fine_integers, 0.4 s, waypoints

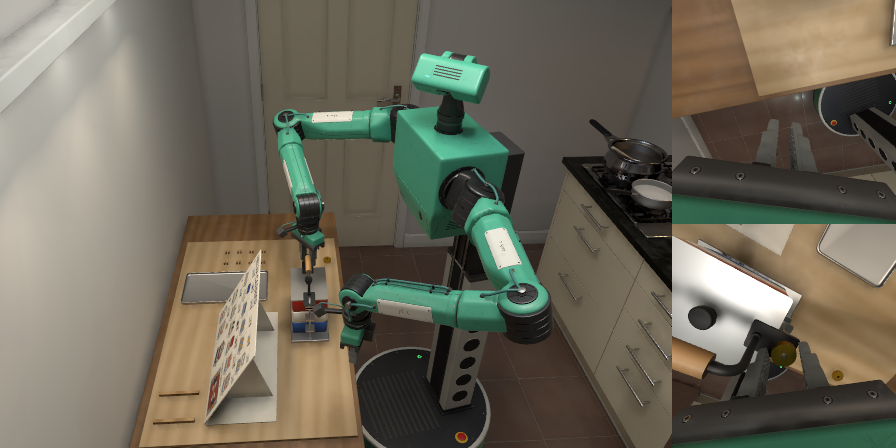R 448 -74 185, 0 -1 -100, 44 -90 1, 35. L 439 397 242, 0 0 -100, -55 -83 0, 14. Base. Camera 760 1292 1308, -23 -79 -57, -96 27 2
44818,-7406,18463,30517,7042,-27,3499,43866,39721,24159,-30073,9077,-18,1402,0,0,0

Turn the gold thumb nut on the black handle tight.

44889,-7407,18492,30994,5118,-35,0,43863,39754,24153,-30079,9076,-17,1402,2,-1,2
